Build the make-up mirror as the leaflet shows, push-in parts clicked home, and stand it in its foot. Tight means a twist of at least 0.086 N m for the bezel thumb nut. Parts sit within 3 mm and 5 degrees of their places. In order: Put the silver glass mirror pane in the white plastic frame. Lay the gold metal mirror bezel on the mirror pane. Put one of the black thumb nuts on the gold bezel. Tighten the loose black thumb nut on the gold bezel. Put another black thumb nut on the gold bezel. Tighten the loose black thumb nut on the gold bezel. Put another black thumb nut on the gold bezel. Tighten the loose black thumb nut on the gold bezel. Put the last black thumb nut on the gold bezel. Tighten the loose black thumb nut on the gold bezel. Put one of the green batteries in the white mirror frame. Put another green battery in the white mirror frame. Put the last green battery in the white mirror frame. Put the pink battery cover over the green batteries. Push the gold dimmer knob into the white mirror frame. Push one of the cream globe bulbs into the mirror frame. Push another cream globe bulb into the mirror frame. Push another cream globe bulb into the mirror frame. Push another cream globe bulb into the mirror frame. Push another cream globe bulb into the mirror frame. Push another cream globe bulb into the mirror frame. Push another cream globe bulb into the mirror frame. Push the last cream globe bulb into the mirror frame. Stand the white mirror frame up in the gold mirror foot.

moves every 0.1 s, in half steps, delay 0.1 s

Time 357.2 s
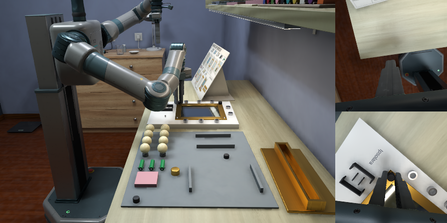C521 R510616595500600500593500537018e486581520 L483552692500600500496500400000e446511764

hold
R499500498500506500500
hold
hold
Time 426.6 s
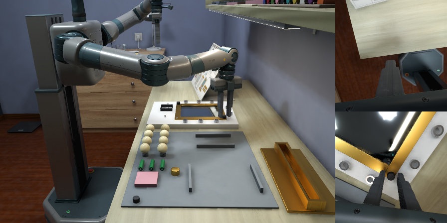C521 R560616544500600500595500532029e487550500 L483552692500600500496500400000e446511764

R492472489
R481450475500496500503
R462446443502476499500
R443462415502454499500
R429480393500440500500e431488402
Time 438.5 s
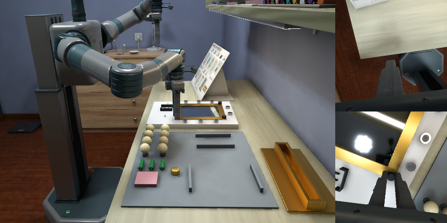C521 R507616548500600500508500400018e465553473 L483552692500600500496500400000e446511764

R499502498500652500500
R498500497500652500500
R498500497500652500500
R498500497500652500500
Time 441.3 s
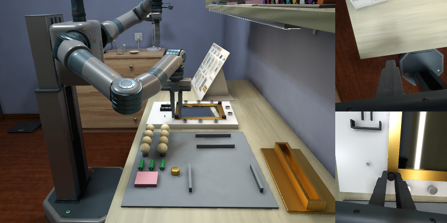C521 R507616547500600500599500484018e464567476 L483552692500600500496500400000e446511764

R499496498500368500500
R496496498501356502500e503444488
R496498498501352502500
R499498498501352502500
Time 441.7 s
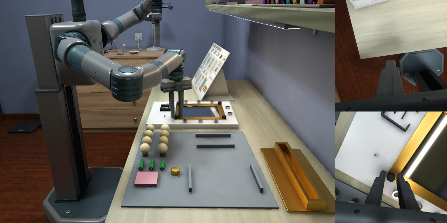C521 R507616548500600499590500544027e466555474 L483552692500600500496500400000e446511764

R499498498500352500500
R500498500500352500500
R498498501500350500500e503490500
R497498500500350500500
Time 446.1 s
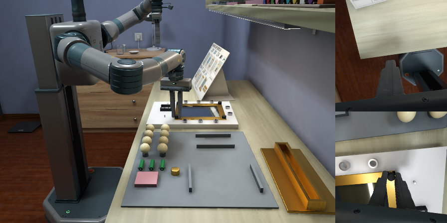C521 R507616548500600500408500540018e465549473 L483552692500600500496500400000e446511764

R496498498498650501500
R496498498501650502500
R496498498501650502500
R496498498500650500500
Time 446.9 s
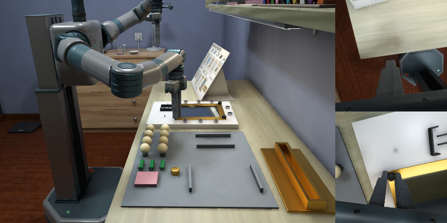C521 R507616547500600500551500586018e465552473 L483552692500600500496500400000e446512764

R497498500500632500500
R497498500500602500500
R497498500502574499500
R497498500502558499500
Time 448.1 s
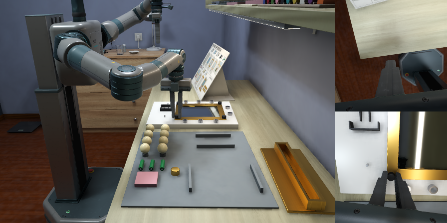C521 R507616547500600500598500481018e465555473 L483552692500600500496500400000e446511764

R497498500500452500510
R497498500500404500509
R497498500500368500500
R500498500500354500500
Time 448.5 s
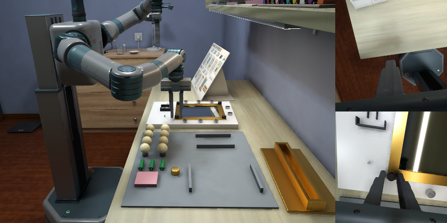C521 R507616547500600500600500502028e465554473 L483552692500600500496500400000e446511764

R500498500500352500500
R500498500500350500500e504488502
R497498500500350500500
R497498500500348500500
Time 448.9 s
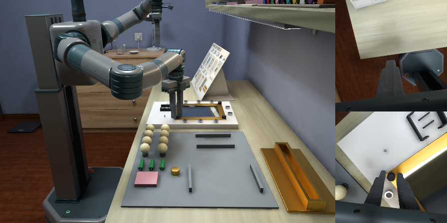C521 R507616548500600500566500575027e465553473 L483552692500600500496500400000e446511764

R497498500500348500500
R499498498500350500500e504488502
R499498498500350500500
R499498498500350500500
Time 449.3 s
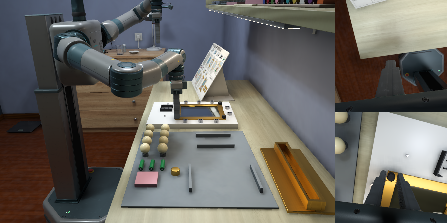C521 R507616547500600500487500599027e466551473 L483552692500600500496500400000e446511764

R497498500500350500500
R497498500500350500500e503488500
R497498500500348500500
R499498498500348500500
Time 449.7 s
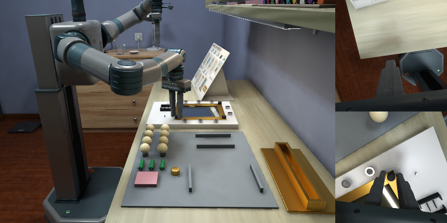C521 R507616547500600500417500556027e466550473 L483552692500600500496500400000e446511764

R499498498500348500500
R499498498500350500500e503488500
R497498500500350500500
R498498501500350500500
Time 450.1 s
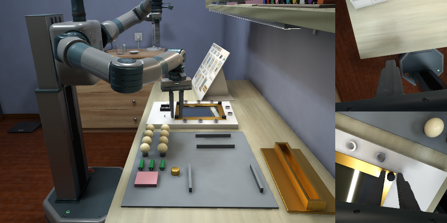C521 R507616547500600500404500474027e466548473 L483552692500600500496500400000e446511764

R498498501502350499500
R500500500502350499500
R499500498502350499500e501492502
R499498498500348500500
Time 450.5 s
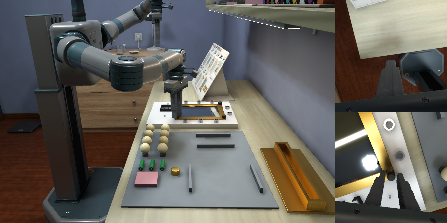C521 R507616547500600500456500410027e466547473 L483552692500600500496500400000e446511764

R497498500500348500500
R497498500500348500500
R497500500500352500500e502488499
R497498500500384500500
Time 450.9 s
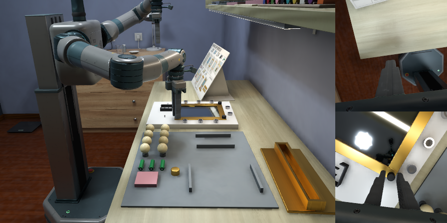C521 R507616547500600500539500408027e466545473 L483552692500600500496500400000e446511764

R497498500500430500484
hold
hold
hold
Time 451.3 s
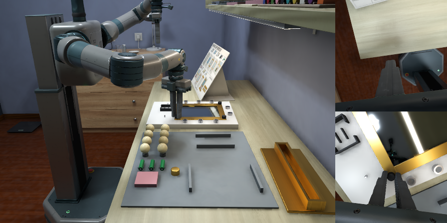C521 R507616547500600500579500439018e466544473 L483552692500600500496500400000e446512764

hold
R497498500500534500504
R497498500500580500500
R497498500500620500500
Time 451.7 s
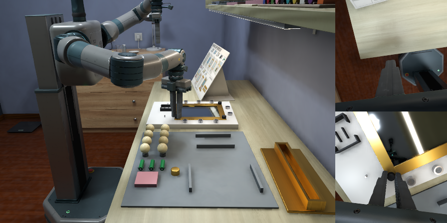C521 R507616547500600500578500437018e466544473 L483552692500600500496500400000e446512764

R497498500500640500500
R499498498500648500500
R499498498500650500500e499504498
R499498498500650500500
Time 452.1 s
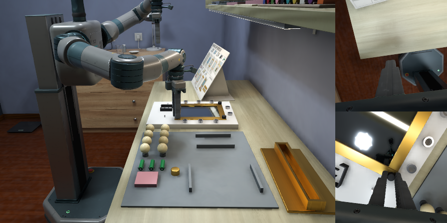C521 R507616547500600500517500401018e466546473 L483552692500600500496500400000e446512764

R499498498500650500500
R499498498499650498500
R499498498499650498500
R499498498499650498500
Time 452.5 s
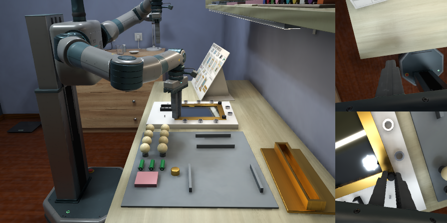C521 R507616548500600500437500422018e466547473 L483552692500600500496500400000e446511764

R499498498500650500500e500506500
R499498498500650500500
R499498498500650500500
R499498498500650500500
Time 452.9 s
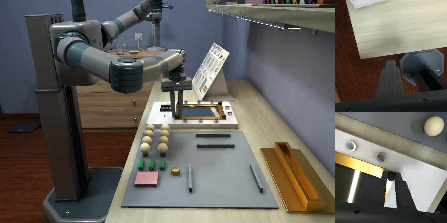C521 R507616548500600500400500496018e466548473 L483552692500600500496500400000e446512764

R497498500500650500500
R497498500500650500500
R497498500500650500500e500504500
R497498500500650500500
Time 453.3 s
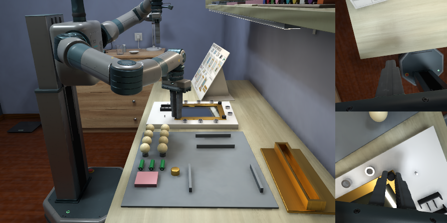C521 R507616548500600500431500572018e466550473 L483552692500600500496500400000e446512764

R497498500500650500500
R497498500500650500500
R497498500500650500500
R497498500500650500500
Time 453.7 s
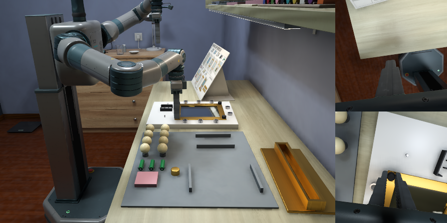C521 R507616547500600500509500600018e465551473 L483552692500600500496500400000e446512764

R497498500500650500500e501506502
R497498500500650500500
R497498500500650500500
R497498500500650500500
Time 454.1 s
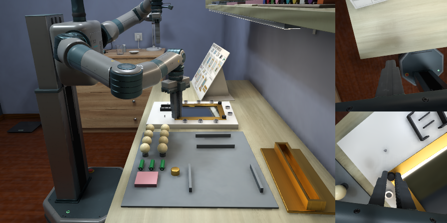C521 R507616547501600500581499559018e465553473 L483552692500600500496500400000e446512764

R497498500500628500500
R497498500501584502500
hold
R497498500500514500500
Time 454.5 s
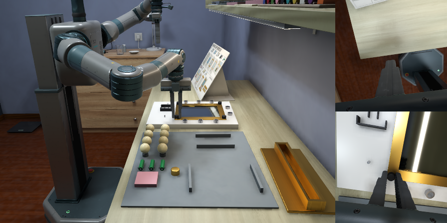C521 R507616547500600500600500490018e465555473 L483552692500600500496500400000e446512764

R497498500500504500500
hold
hold
R497498500500452500510
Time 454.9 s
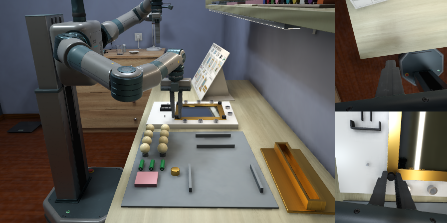C521 R507616547500600500599500484018e465555473 L483552692500600500496500400000e446512764

R497498500500406500509
R499498498500368500500e503486500
R499498498500356500500
R499498498500352500500
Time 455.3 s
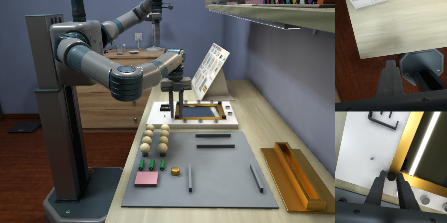C521 R507616547500600500597500523027e465555473 L483552692500600500496500400000e446512764

R497498500500350500500
R497498500500350500500e504488502
R500498500500350500500
R500498500500350500500
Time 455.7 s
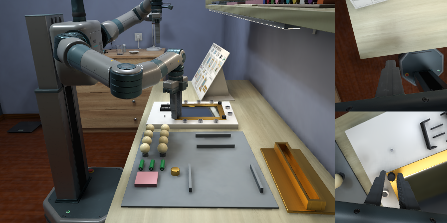C521 R507616547500600500547500588027e465553473 L483552692500600500496500400000e446511764

R497498500500350500500
R497498500500350500500e504488502
R497498500500350500500
R499498498500350500500
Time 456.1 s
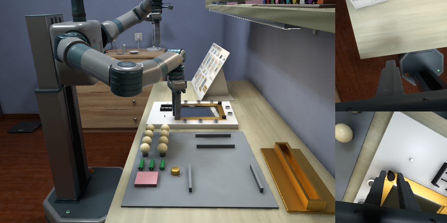C521 R507616547500600500465500594027e465551473 L483552692500600500496500400000e446511764

R499498498500350500500
R499498498499350498500e502488499
R497498500499350498500
R497498500500350500500
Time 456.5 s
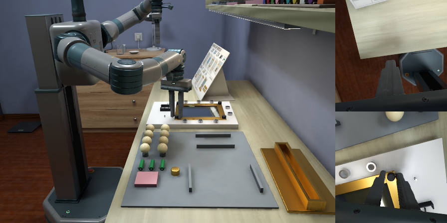C521 R507616547500600500407500536027e466549473 L483552692500600500496500400000e446511764

R497498500500350500500
R500500500500350500500
R500500500500350500500e503490500
R499498498500350500500
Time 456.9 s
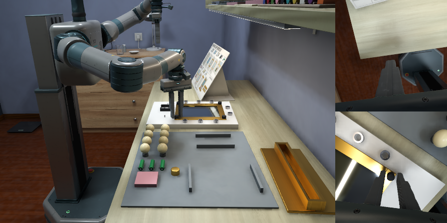C521 R507616547500600500412500453027e466548473 L483552692500600500496500400000e446511764

R497498500500350500500
R497498500500350500500
R497498500500350500500
R499498498500350500500e503488500
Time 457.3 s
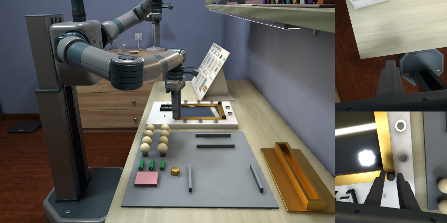C521 R507616547500600500477500403027e466546473 L483552692500600500496500400000e446512764

R499498498500350500500
R497498500500350500500
R498498501501384502500
R498498501501430502484
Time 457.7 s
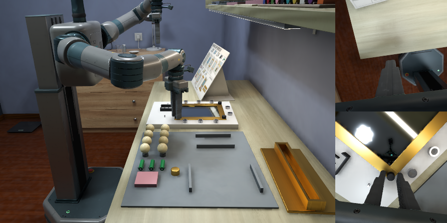C521 R507616547500600499558499418027e466545473 L483552692500600500496500400000e446512764

hold
hold
R497498500502498499500
hold
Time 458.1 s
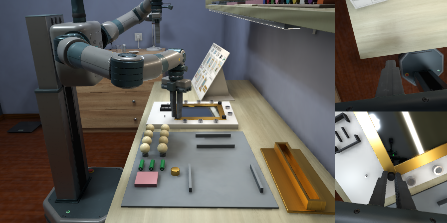C521 R507616547500600500580500439018e466544473 L483552692500600500496500400000e446512764

R497498500500534500500
R497498500500580500500
R497498500500620500500e500502500
R497498500500640500500
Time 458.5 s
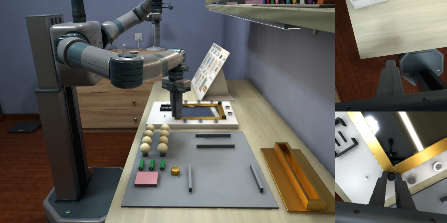C521 R507616547500600500569500428018e466545473 L483552692500600500496500400000e446512764

R499498498500648500500
R499498498500650500500
R499498498500650500500
R499498498500650500500
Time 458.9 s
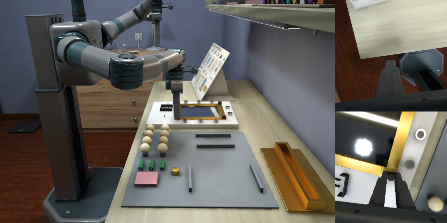C521 R507616547500600500496500400018e466546473 L483552692500600500496500400000e446512764

R499498498500650500500e500504500
R499498498500650500500
R499498498500650500500
R499498498500650500500
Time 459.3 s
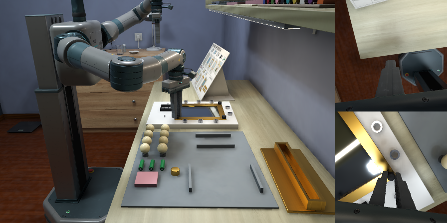C521 R507616548500600500422500437018e466547473 L483552692500600500496500400000e446511764

R499498498499650498500
R499498498499650498500
R499498498500650500500e501504502
R499498498500650500500
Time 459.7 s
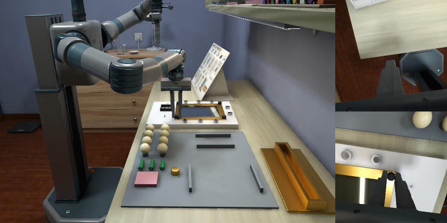C521 R507616548500600500401500517018e466549473 L483552692500600500496500400000e446511764

R499498498500650500500
R496498498500650500500
R496498498500650500500
R496498498500650500500
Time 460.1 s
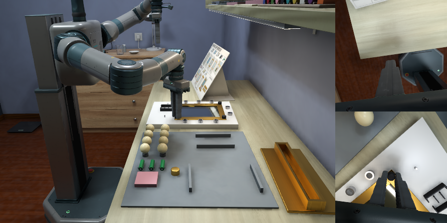C521 R507616548500600500448500585018e466550473 L483552692500600500496500400000e446511764

R497498500500650500500e502508503
R497498500500650500500
R497498500500650500500
R497498500500650500500
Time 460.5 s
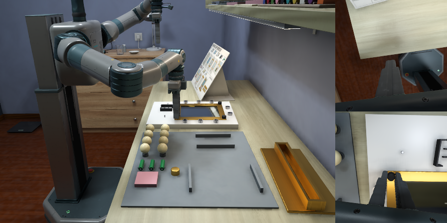C521 R507616547500600500529500596018e465552473 L483552692500600500496500400000e446512764

R497498500500650500500e502512506
R497498500500650500500
R497498500500650500500
R497498500500628500500e501506502
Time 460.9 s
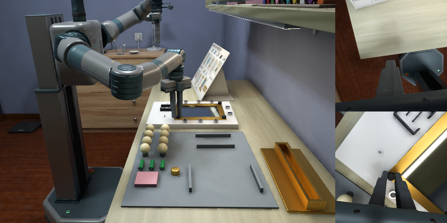C521 R507616547500600500591500541018e465554473 L483552692500600500496500400000e446511764

R497498500500584500500
hold
hold
hold
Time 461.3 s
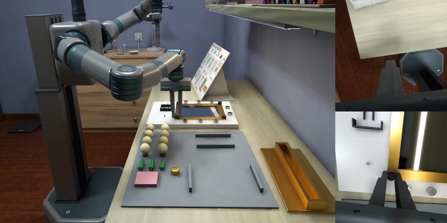C521 R507616547500600500599500486018e465555473 L483552692500600500496500400000e446511764

hold
R497498500501454502510
R497498500501408502509
R499498498500370500500
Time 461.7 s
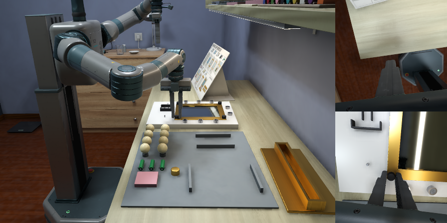C521 R507616547500600500599500489028e465554473 L483552692500600500496500400000e446511764

R499498498500358500500
R499498498500354500500e504488502
R497498500500352500500
R497498500500352500500
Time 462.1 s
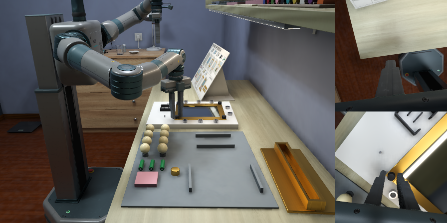C521 R507616547500600500580500560027e465553473 L483552692500600500496500400000e446511764

R498498501500352500500
R500498500500352500500e504490502
R500498500500352500500
R499498498500352500500
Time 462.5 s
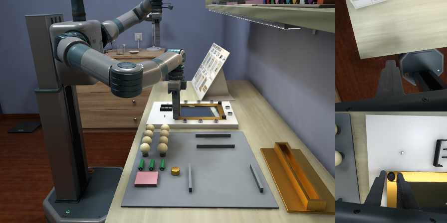C521 R507616547500600500509500600027e466552473 L483552692500600500496500400000e446511764

R497498500500352500500e503490500
R497498500500352500500
R497498500500352500500
R497498500500352500500e503488500
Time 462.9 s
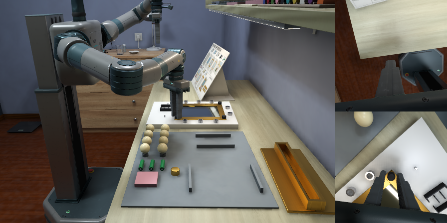C521 R507616547500600500432500573027e466550473 L483552692500600500496500400000e446511764

R497498500500352500500
R499498498500352500500
R499498498500360500500
R499500498500400500500
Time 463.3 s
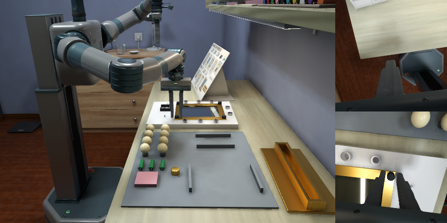C521 R507616547500600500400500498027e466548473 L483552692500600500496500400000e446511764

R499500498500444500484
hold
R498498501
hold
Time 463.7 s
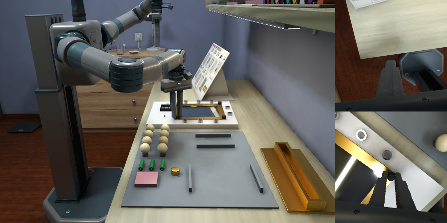C521 R507616547500600500411500455018e466548473 L483552692500600500496500400000e446511764

R497498500500508500500
R497498500502544499500e499496498
R497498500500588500504
R497498500500620500500
